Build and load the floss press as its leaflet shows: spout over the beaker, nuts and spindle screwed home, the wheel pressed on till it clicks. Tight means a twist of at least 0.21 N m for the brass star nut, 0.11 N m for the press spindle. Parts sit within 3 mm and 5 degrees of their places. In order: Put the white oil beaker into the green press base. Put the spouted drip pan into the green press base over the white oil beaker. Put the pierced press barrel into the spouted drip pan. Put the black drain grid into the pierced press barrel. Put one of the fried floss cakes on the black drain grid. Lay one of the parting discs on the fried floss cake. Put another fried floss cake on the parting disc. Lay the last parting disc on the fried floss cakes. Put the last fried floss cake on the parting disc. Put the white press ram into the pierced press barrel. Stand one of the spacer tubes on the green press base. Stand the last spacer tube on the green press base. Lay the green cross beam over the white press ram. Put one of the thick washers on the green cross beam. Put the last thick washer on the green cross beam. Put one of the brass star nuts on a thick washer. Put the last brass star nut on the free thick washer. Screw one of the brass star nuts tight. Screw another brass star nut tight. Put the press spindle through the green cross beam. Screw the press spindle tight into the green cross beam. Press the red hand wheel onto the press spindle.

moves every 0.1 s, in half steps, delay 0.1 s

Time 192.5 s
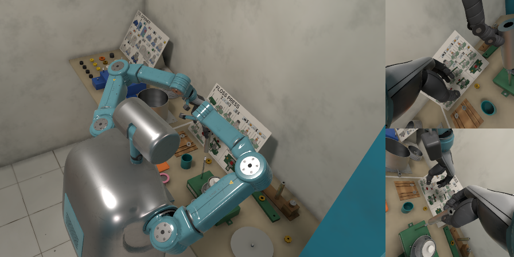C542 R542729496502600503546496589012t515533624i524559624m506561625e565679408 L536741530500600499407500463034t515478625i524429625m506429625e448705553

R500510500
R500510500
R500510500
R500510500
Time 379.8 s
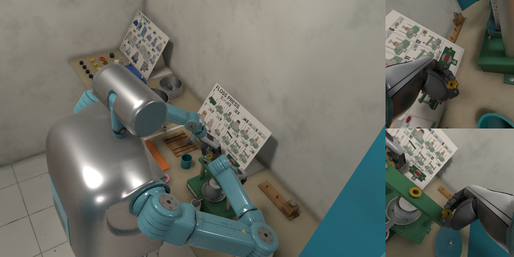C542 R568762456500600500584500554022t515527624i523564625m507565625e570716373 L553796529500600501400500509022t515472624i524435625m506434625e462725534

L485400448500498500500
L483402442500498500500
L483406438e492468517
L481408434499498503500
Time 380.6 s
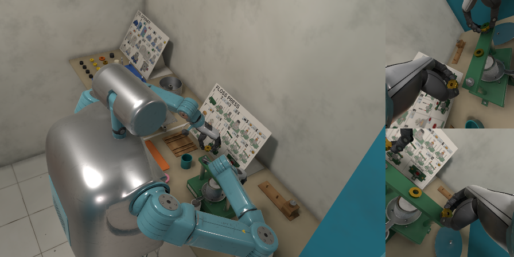C542 R568762456500600500584500554022t515527624i523564625m507565625e570716373 L545757503500600501400500505022t515472624i524435625m506434625e457714542

L489474461501498502500
L494494476
hold
L498502496498500501500
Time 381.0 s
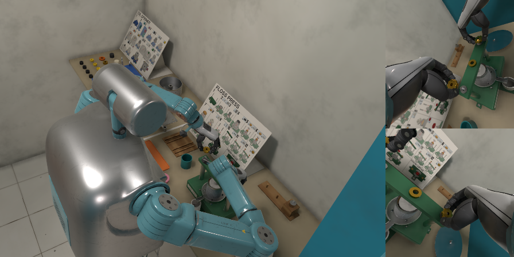C542 R568762456500600500584500554022t515527624i523564625m507565625e570716373 L542752496500600501400500503022t515472624i524435625m506434625e460712541

hold
hold
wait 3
L502504499
L502508499
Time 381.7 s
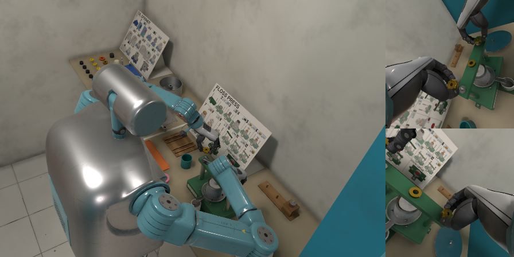C542 R568762456500600500584500554022t515527624i523564625m507565625e570716373 L542752496500600500400500503022t515472624i524435625m506434625e460713541

L502510499
L500510500
L500512500
L500512500
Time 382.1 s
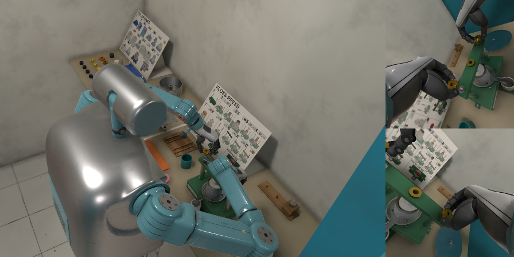C542 R568762456500600500584500554022t515527624i523564625m507565625e570716373 L543754496500600500400500503022t515472624i524435625m506434625e460714541

L500512500
L500510500
L500510500
L500510500
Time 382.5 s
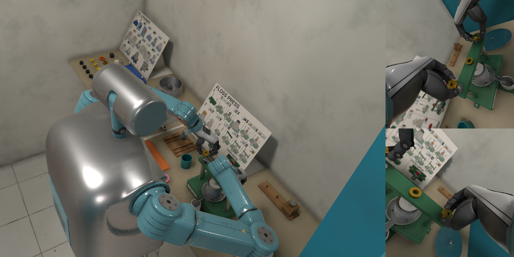C542 R568762456500600500584500554022t515527624i523564625m507565625e570716373 L542757496500600500400500503022t515472624i524435625m506434625e460715540

L500508500
L500506500
L500504500
L500504500
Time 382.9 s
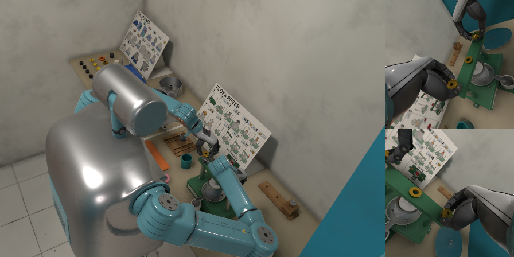C542 R568762456500600500584500554022t515527624i523564625m507565625e570716373 L542758496500600500400500503022t515472624i524435625m506434625e460716540

L502504499
L502504499
L500506500
L500506500
